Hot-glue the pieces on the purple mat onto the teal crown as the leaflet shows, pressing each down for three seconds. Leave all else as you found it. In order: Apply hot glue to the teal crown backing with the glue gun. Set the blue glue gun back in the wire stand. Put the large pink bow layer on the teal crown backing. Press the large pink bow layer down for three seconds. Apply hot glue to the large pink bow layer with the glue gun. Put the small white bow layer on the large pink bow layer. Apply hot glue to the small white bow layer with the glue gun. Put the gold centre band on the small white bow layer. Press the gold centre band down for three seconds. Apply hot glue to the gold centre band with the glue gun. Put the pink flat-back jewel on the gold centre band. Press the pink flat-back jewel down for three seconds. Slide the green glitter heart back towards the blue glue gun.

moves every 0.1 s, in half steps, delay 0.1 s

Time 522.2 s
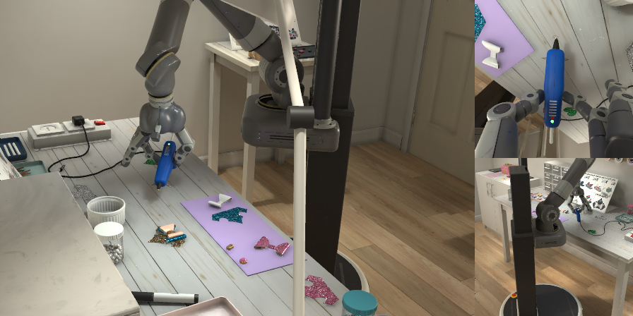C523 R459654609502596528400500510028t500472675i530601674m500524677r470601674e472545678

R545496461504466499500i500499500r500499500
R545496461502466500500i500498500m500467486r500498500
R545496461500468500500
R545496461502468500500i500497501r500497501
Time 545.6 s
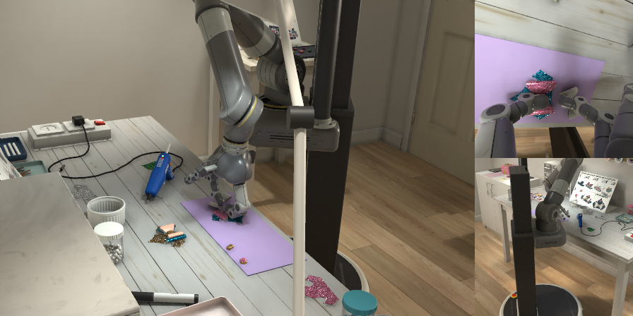C523 R497676585489598515442481579015t500479658i530624657m500518660r470624657e482550652

hold
hold
hold
hold
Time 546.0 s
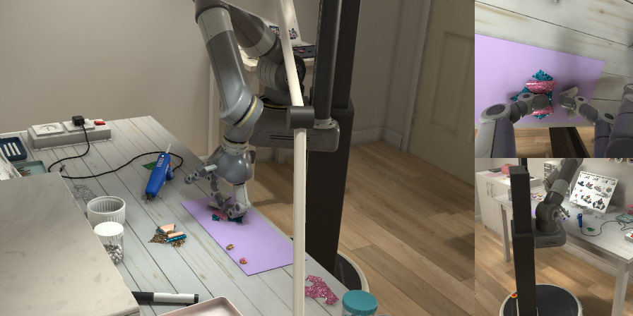C523 R497676585489598515442481579015t500479658i530624657m500518660r470624657e482550652

hold
Rt500498503
hold
hold
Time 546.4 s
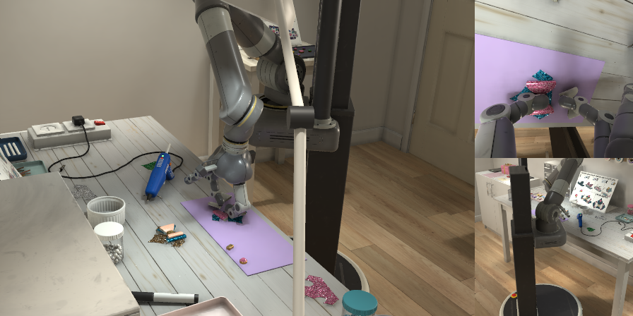C523 R497675585489598515442482579015t500480658i530624657m500518660r470624657e482550652

R500486500t500497502
R500466502t500497502
R500448502t500500499e511478520
R500442500e511478522
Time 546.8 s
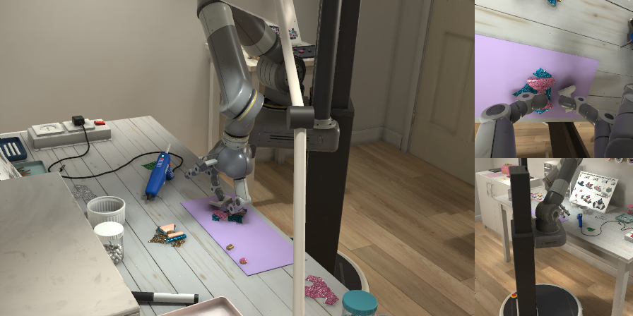C523 R497670585489598515442481579017t500478660i530624657m500518660r470624657e483548653

R500448500t500502498e513480520
R500458500
R500476500
hold
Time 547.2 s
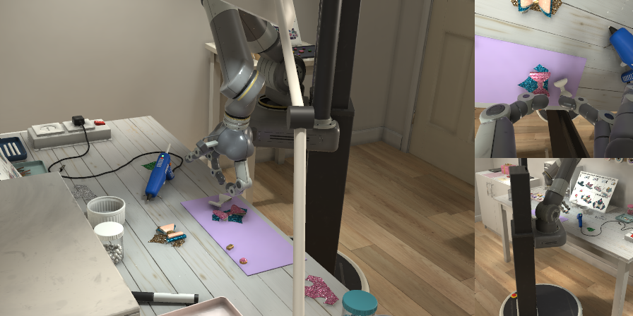C523 R497660585489598515442481579016t500479658i530624657m500518660r470624657e486543658

hold
hold
Rt500492508m500508507
Rt500473519m500530518
Rt500445521m500550520
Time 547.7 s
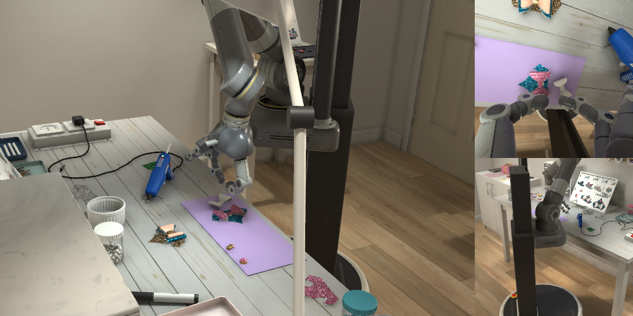C523 R497660585489598515442481579017t500478659i530624657m500519662r470624657e486543659

Rt500441512m500558511
R500500500t500451501
Rm500526496
Rt500486496
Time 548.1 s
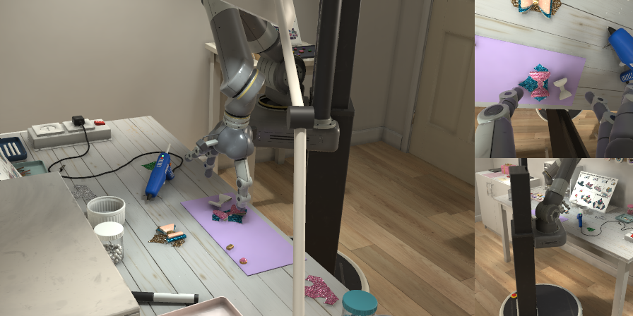C523 R497660585489598515442481579134t500421680i530624657m500578681r470624657e486543659

hold
R498498502502502500500t500502499m500496500
R484486510505512497500t500511499m500488500
R467476520511522493500m500488500
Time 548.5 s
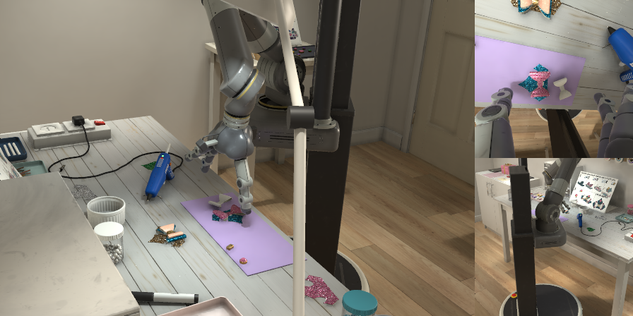C523 R497660585489598516442481579152t500409676i530624657m500589678r470624657e486543658

R457468526514528491500t500511499m500489499
R453468529516530490500t500508500m500489500
R450472532518532488500t500507500m500488500
R446478535517534486500t500507500m500488500
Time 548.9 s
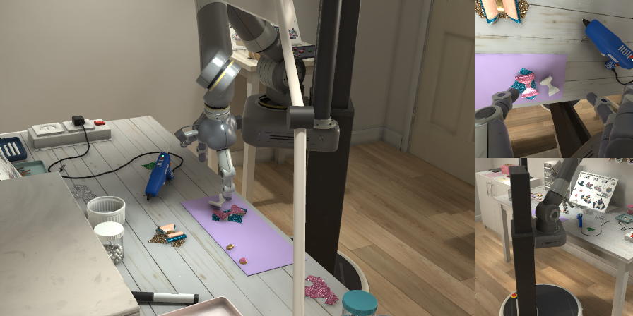C523 R489653591499596526458476587127t500422676i530624657m500573678r470624657e484543661

R444484533517536486500t500507500m500488500e465522508
R444488535517536486500t500507500m500488500
R445494537517536484500t500508500m500488500
R445494537515538482500t500509500m500488500
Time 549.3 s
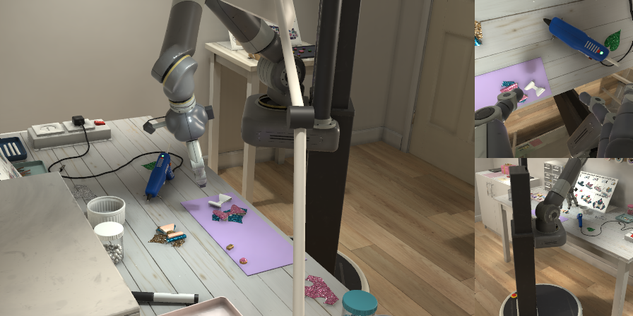C523 R477649599518592536479468592105t500430676i530624657m500558678r470624657e477547664

R443496537514538480500t500509500m500488500
R441498538514536480500t500510500m500489500
R443502537512536481500t500510500m500495500e455536520
R443502539510538479500t500510500m500496500e455538527
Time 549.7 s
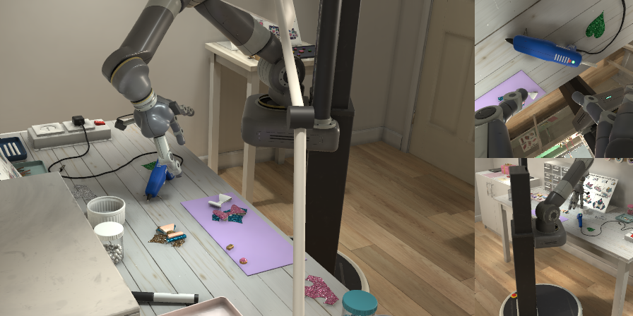C523 R465648607542583536501459591082t500439676i530624657m500544678r470624657e469553667

R444504541509538477500t500509500e457540528
R443508539507536478500t500511500e457540528
R445512539507536478500t500501500e458542530
R445518539505536478500t500505499i500498501m500490498r500498502e460546532
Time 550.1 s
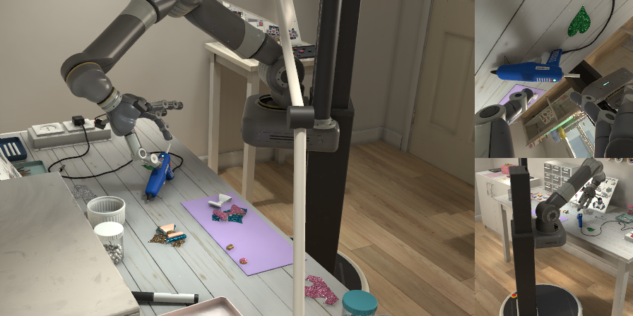C523 R452648616564572526520452585068t500449676i530624657m500541678r470624657e459561674

R447526538504534481500i500500499m500499500r500501500e460550533
R451528538504532481500t500505499i500501499m500501500e463552535
R460528532502528483500t500501500m500504501
R468524523501522485500t500504500m500503500
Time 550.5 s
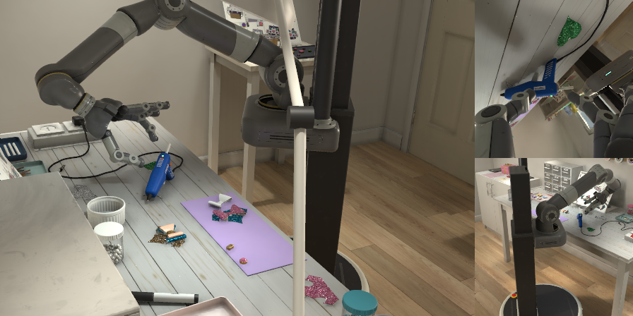C523 R441653624579560509534444576061t500454676i530623657m500538678r470625657e451572681

R483514514500512492500
Rm500501500r500502498
hold
hold
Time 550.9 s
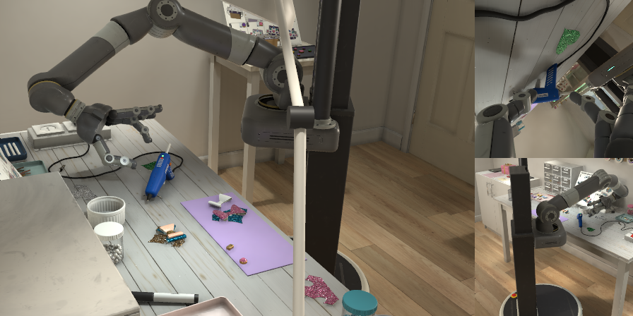C523 R437656627584554500537442572061t500457676i530625657m500540678r470623659e447577684

hold
Rr500503497
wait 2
R514512497
R527524494
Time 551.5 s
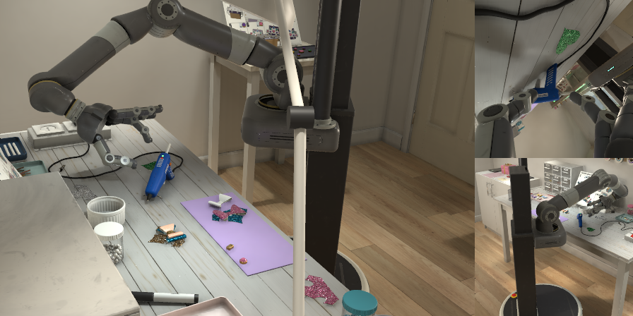C523 R437656627584555501537442572060t500457676i530625657m500541678r470622659e447577684

R533530493
R533532493500502502500
R533530493
R529524493
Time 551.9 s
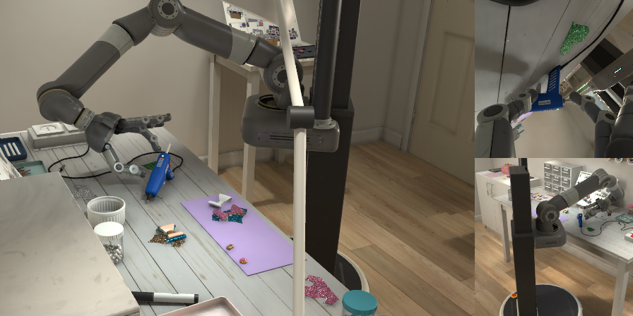C523 R444663625584555501538442572060t500457676i530625657m500541678r470622659e448576684

R523516495e499498506
R518510496
R516506496
R516502496
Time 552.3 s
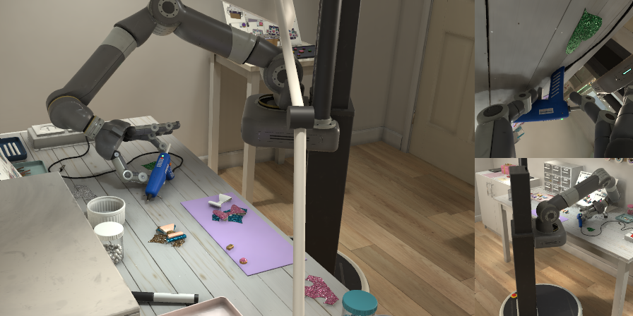C523 R449667624583555500538442572060t500457676i530625657m500541678r470622659e448576685

R510500498
hold
hold
Rt500504500m500496500r500502498
Rt500512500m500488500
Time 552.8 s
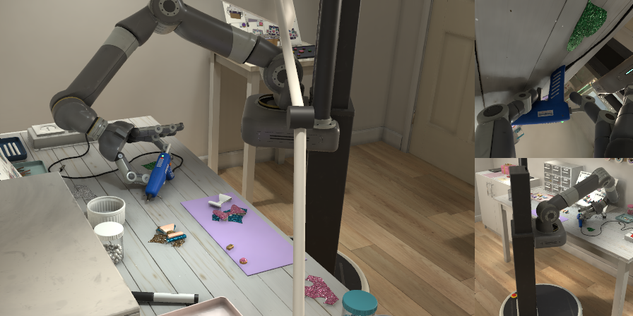C523 R451667623583555500538442572060t500457676i530625657m500541678r470622659e449575685

hold
Rt500512500m500488500
Rt500502500m500497500
Rt500507498i500495504m500489497r500501499
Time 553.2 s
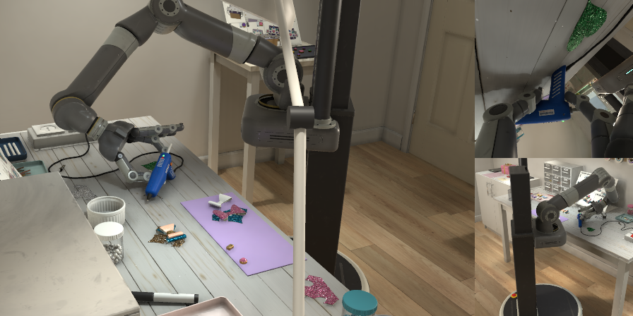C523 R451667623583555500538442572040t500466676i530625657m500530678r470621660e449575685

Rt500514495i500493506m500477491r500497502
Rt500519493i500493506m500471488r500494505
Ri500492506r500493506
Rt500521493i500492506m500471490r500494504
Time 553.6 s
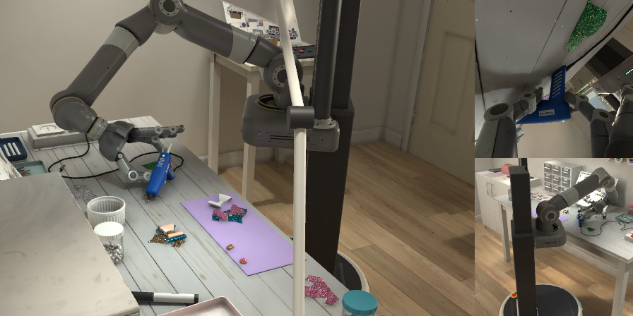C523 R451667623583555500538442572037t500467676i530619662m500528677r470616665e449575685

Ri500492506m500473490r500495503
Rt500521493i500492505m500474491r500495503
Ri500492505m500476491r500493504
Ri500492505r500492504
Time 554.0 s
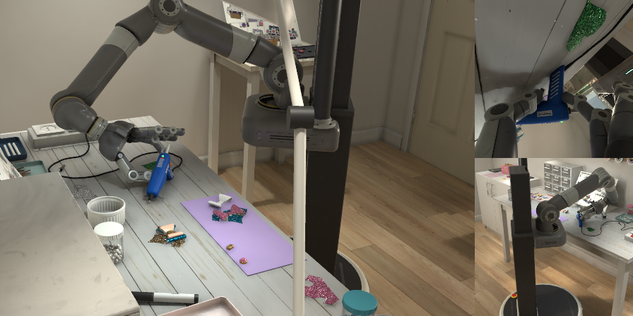C523 R451667624583555500538442572032t500469675i530610668m500524676r470609669e449574685

Ri500492505m500476491r500493504
Ri500492504r500494503
Rt500518494i500495502r500494503
hold
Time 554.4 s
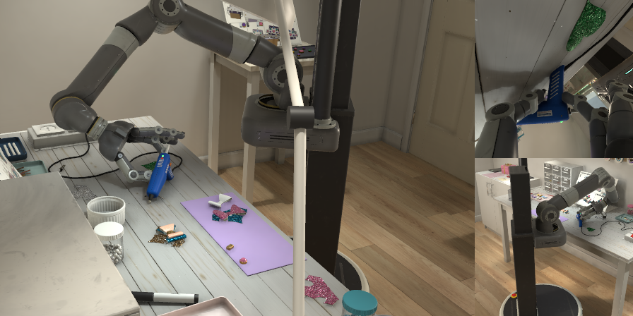C523 R451667623583555500539442571030t500471675i530600674m500524676r470601674e449574685

Ri500496501m500476491r500496502
Rt500513496i500498501m500482494r500498501
Rt500504499i500500501m500494499r500501500
Rt500499500i500502499m500501500r500502499
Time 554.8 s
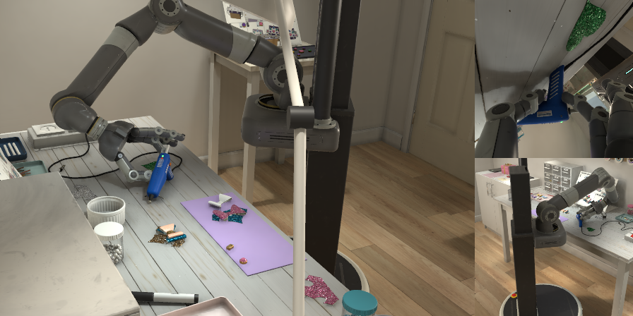C523 R451667623583555500538441571030t500471675i530596676m500524676r470596676e449575685

Rt500498500m500502500
Rt500499499m500502499
Rt500499499m500501499
Rt500493499i500512493m500508500r500513492
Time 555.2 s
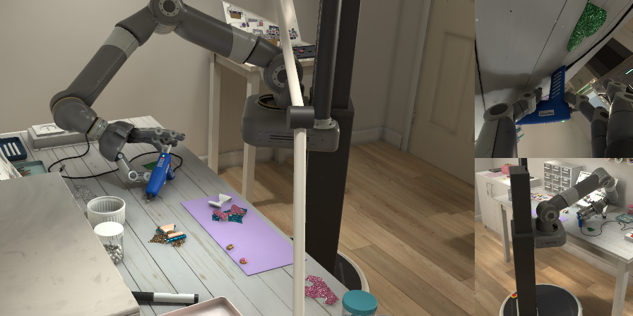C523 R451667623583555500538442572040t500466676i530597675m500529677r470597675e449575685

Rt500492500i500520489m500511502r500517490
Rt500494500i500518489m500509502r500519488
Ri500514490m500504501r500514490
R498498500i500506495r500511491
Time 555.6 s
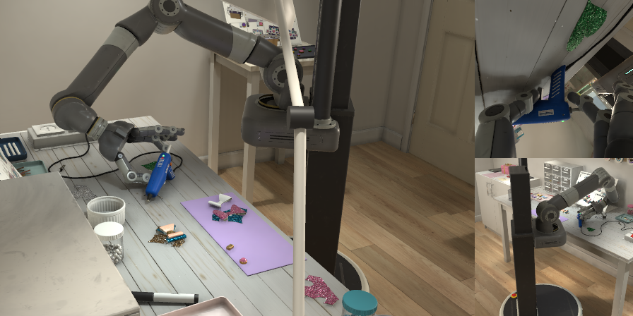C523 R451667623583555500538442572055t500460675i530616665m500538678r470613666e449575685

R482492504i500505495
R465484508498498500500r500505496
R458474505497484505500i500505496
R465468500494468512500
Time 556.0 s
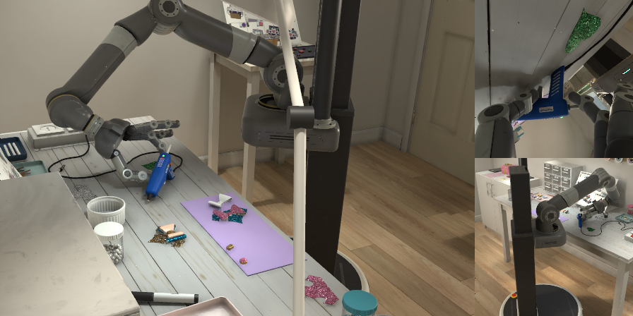C523 R447665624583555500538442572056t500459675i530616664m500538678r470623658e448575685

R479464490490448519500i500505496
R493460485486432522500i500505496e529472448
R500458482482426522500i500504496
R502462483478424521500
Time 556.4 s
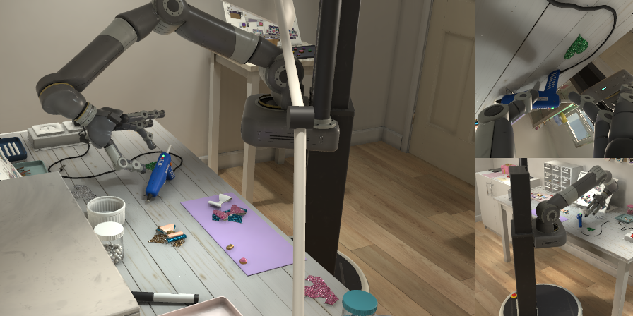C523 R441657624571566524515452586056t500459675i530621660m500538678r470625657e452572675

R506466482475424518500
R512474479474426514500i500505496
R519482477474426510500e534452505
R524488478471426507500i500504496e529456518
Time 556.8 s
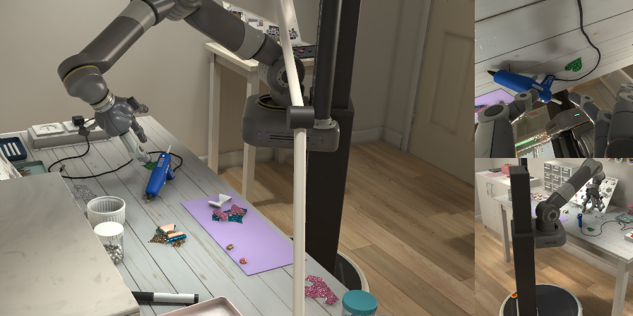C523 R442651620541581542468469590056t500459675i530622660m500538678r470625657e461560670

R528494477470428503500i500501499e526460525
R531498475471428498500e523466528
R529498475472428494500e515472531
R528498477473432490500
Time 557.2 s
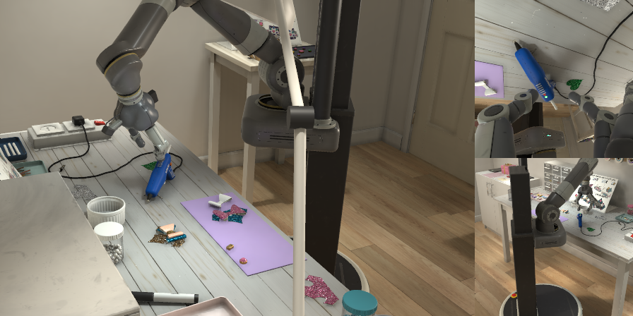C523 R447650614515591539423486563056t500459675i530625656m500538678r470625657e467552675

R523498483477444489500
R515498486484460491500
R506500492493480495500
R502500498498496498500
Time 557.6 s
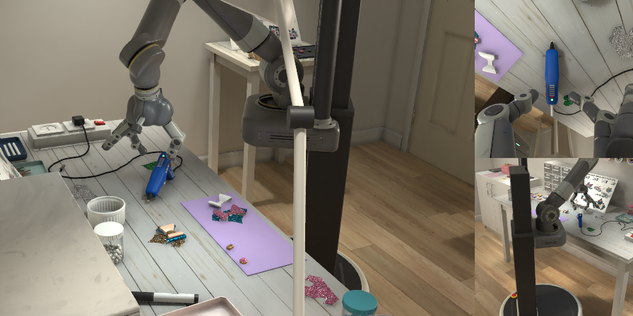C523 R452649610506596528403499524056t500459675i530625656m500538678r470625657e469548681

R500500500
hold
hold
hold
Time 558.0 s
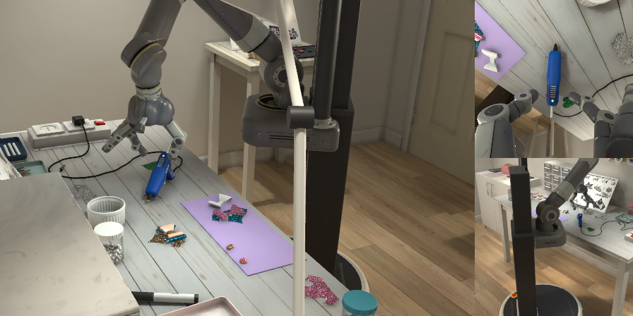C523 R452649609506596527403500522056t500459675i530625656m500538678r470625657e469548681

hold
R502520508
R505540513t500503500m500496500
R505548515i500499501r500499501e481518508
R504546516t500510499i500495504m500484497r500496504
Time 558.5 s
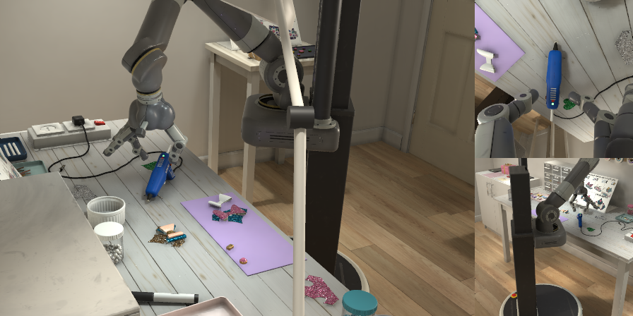C523 R453654611507596527403500523056t500459675i530625656m500538678r470625657e467549681

R503540514t500501500i500499500m500498500r500500499
R502534510t500509498i500497503m500487497r500498501
R501520506t500499501i500503497m500506502r500503497
Rr500503497
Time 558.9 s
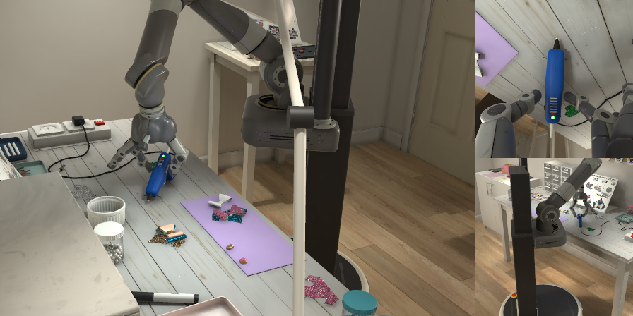C523 R454663614507596527403500523041t500464675i530623658m500529677r470620661e464553682

Ri500501499m500509502r500506495
Rt500503501m500496501
Rt500505500m500495500
hold
